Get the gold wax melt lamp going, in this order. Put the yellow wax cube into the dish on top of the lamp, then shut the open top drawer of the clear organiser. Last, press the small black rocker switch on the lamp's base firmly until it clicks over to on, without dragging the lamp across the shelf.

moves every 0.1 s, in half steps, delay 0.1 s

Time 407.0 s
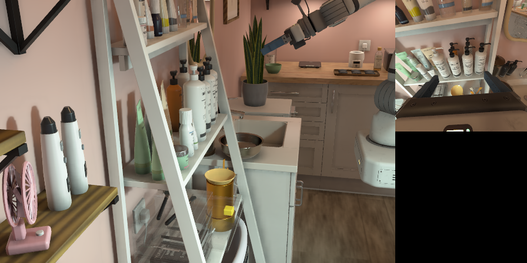C519 R550554584415550518523505597110e683500608

hold
R500506496500500498500
R496516486500498496492
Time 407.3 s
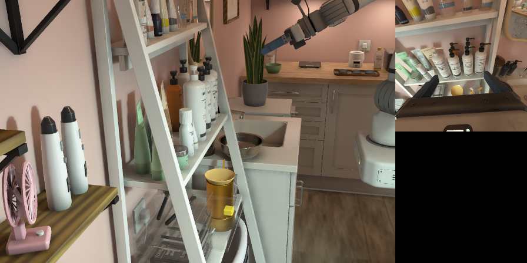C519 R550554584415550518523505597110e683500608

R493534471499496494500
R489556455499494488492
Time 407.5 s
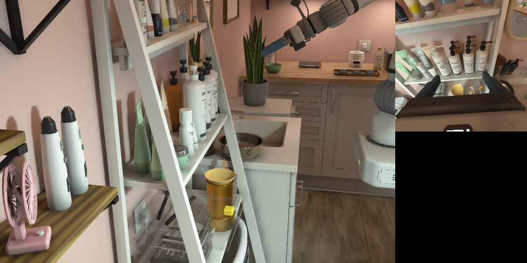C519 R549556582416551517523505597102e682499608

R487572441500494484500
R484580435500494484493
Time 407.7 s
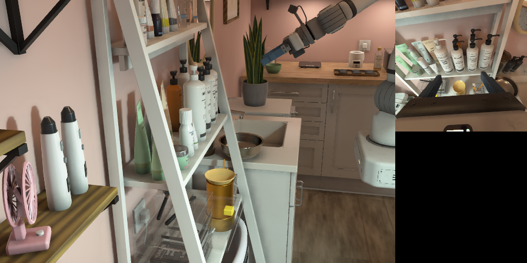C519 R548563577418555515521504598094e678499606

R484584431500494484500
R484584431498494484492
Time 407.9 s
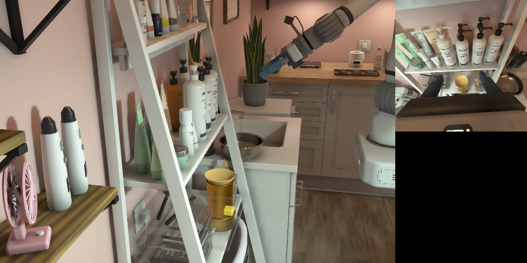C519 R547572570421560514519503598087e670499603

R486582431498496484500
R486582431500496484492
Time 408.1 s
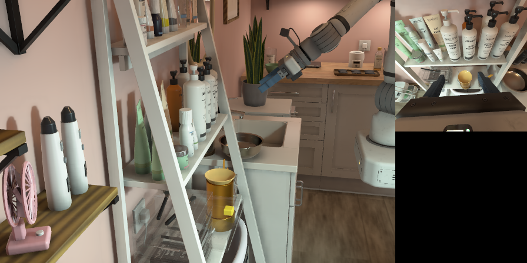C519 R545583560426566512517502598079e658499596

R486584431500496484500
R484584431500496486493
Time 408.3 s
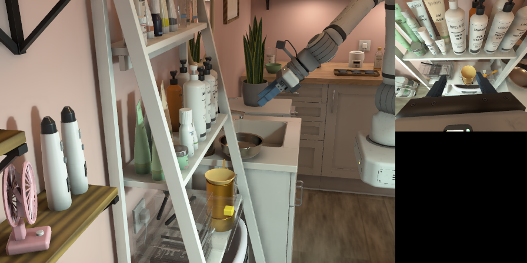C519 R543592553430570511516500599071e651501590

R484582433501498488500
R484582433501498490492
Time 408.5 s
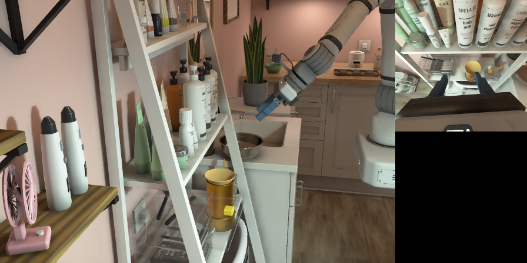C519 R541601546433573511516499599064e643504583

R484582431499498490500
R484582431499498490493
